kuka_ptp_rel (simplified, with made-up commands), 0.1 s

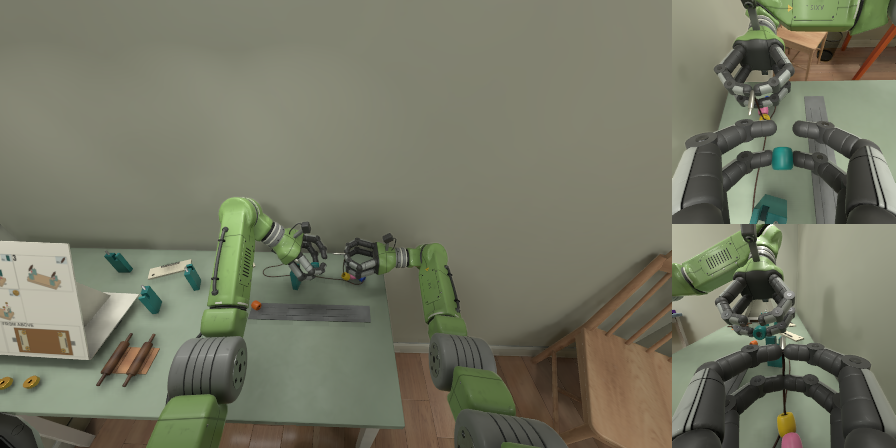R joints 6 29 19 41 129 -119 38, 611 -4 102, -1 100 -3, 100 1 0, 1, tips 19 -9 131, 18 8 131, -18 6 131, -18 -6 131. L joints 4 5 68 40 101 -139 65, 567 55 120, 2 -71 -70, -100 2 -4, 15, tips 18 16 131, 18 -15 131, -18 -18 131, -18 16 131. Torso joints 624. Base. Camera 119 3 659, 76 2 -66, 3 -100 0

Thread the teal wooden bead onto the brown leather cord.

R: PTP_REL {A1 0.00, A2 -0.06, A3 0.04, A4 0.07, A5 0.01, A6 -0.01, A7 0.04}
R: GRIP(0.0)
L: PTP_REL {A1 -0.93, A2 3.97, A3 -2.40, A4 -2.15, A5 -1.38, A6 1.26, A7 -0.22}
L: GRIP(14.8)
